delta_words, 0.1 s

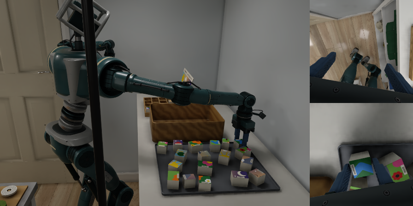R 407 589 1051, 0 100 -1, 28 -1 -96, 49. L -291 439 1650, 0 100 -1, 94 0 -35, 110. Base. Camera 630, 0 35 94, 100 -1 0

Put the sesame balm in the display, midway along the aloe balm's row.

R right 0 close 10 L right 0 B500500500
